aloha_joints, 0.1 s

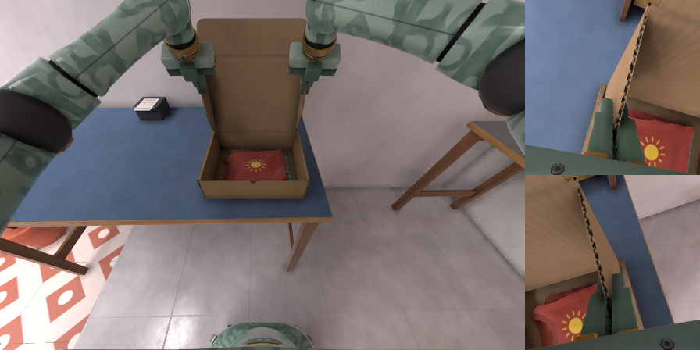R joints 118 17 -96 64 111 -93 80, 698 -122 1075, 47 -3 -88, -7 -100 -1, 3. L joints 101 22 -66 68 97 -113 81, 699 174 1075, 47 3 -88, 7 -100 0, 3. Torso joints 259. Base. Head 0 49. Camera 178 0 1291, 66 0 -75, 0 -100 0
[1.771, 0.383, -1.146, 1.188, 1.696, -1.980, 1.418, 0.02, 2.055, 0.294, -1.680, 1.113, 1.939, -1.628, 1.401, 0.02, 0.259, 0.000, 0.000, 0.000, 0.001, 0.851]

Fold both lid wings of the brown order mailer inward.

[1.767, 0.396, -1.146, 1.215, 1.696, -1.978, 1.441, 0.00, 2.056, 0.305, -1.682, 1.136, 1.929, -1.617, 1.422, 0.01, 0.259, 0.000, 0.000, 0.000, 0.001, 0.851]
